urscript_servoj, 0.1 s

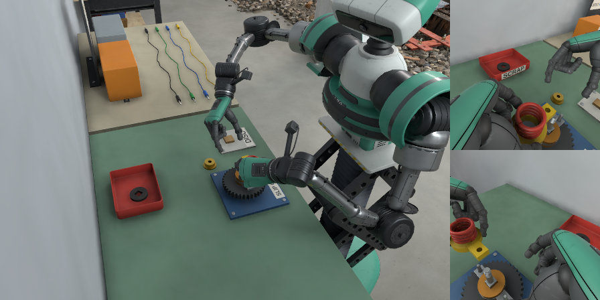R joints 70 68 -72 125 85 -44 41, 419 -81 162, -22 50 -84, 92 40 -1, 45, tips 15 6 124, 15 88 125, 7 44 74, -10 40 66, -22 40 58. L joints 17 18 -7 125 60 -89 26, 404 50 164, -28 -61 -74, -92 40 1, 30, tips 15 -16 124, 14 -76 126, 7 -45 63, -10 -43 56, -22 -41 51. Torso joints 292. Base. Camera 743 728 869, -27 -71 -65, -94 35 1
servoj([1.2249, 1.1910, -1.2529, 2.1744, 1.4893, -0.7664, 0.7108]) # right
rq_move(136) # right
set_thumb([0.015, 0.006, 0.124]) # right
set_index([0.015, 0.088, 0.125]) # right
set_middle([0.007, 0.044, 0.074]) # right
set_ring([-0.010, 0.040, 0.066]) # right
set_little([-0.022, 0.040, 0.058]) # right
servoj([0.2948, 0.3055, -0.1263, 2.1838, 1.0409, -1.5531, 0.4577]) # left
rq_move(175) # left
set_thumb([0.015, -0.016, 0.124]) # left
set_index([0.014, -0.076, 0.126]) # left
set_middle([0.007, -0.045, 0.063]) # left
set_ring([-0.010, -0.043, 0.056]) # left
set_little([-0.022, -0.041, 0.051]) # left
set_torso([0.292])
set_base([0.000, 0.000, 0.0000])

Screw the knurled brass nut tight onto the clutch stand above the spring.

servoj([1.2317, 1.1872, -1.2514, 2.1266, 1.5490, -0.8049, 0.5029]) # right
rq_move(135) # right
set_ring([-0.010, 0.040, 0.065]) # right
set_little([-0.021, 0.040, 0.058]) # right
servoj([0.3139, 0.2506, -0.2348, 2.2021, 0.9379, -1.5298, 0.5261]) # left
rq_move(215) # left
set_thumb([0.018, -0.040, 0.119]) # left
set_index([0.017, -0.053, 0.120]) # left
set_ring([-0.011, -0.043, 0.056]) # left
set_base([0.000, 0.000, 0.0002])
